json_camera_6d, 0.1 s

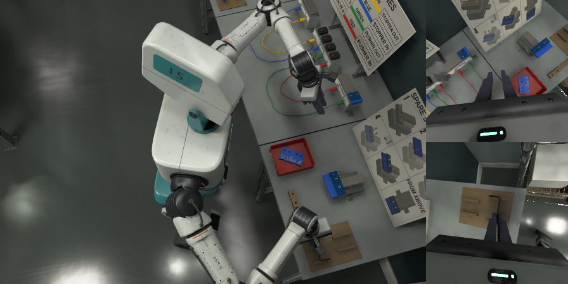R 363 364 1338, 33 51 79, -92 35 16, 4. L 397 -126 1374, 45 47 76, -27 88 -38, 24. Base. Camera 1432, -3 -40 -92
{"right": {"position": [0.363, 0.364, 1.338], "rotation": [0.192, 0.786, -0.588, -0.924, 0.347, 0.163], "gripper": 0.004}, "left": {"position": [0.397, -0.126, 1.374], "rotation": [0.849, 0.033, -0.527, -0.272, 0.883, -0.382], "gripper": 0.024}, "base": [0.000, 0.000, 0.000]}

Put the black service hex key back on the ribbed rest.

{"right": {"position": [0.362, 0.372, 1.355], "rotation": [0.184, 0.788, -0.588, -0.924, 0.342, 0.170], "gripper": 0.000}, "left": {"position": [0.398, -0.130, 1.375], "rotation": [0.849, 0.034, -0.527, -0.273, 0.883, -0.383], "gripper": 0.024}, "base": [0.000, 0.000, 0.000]}
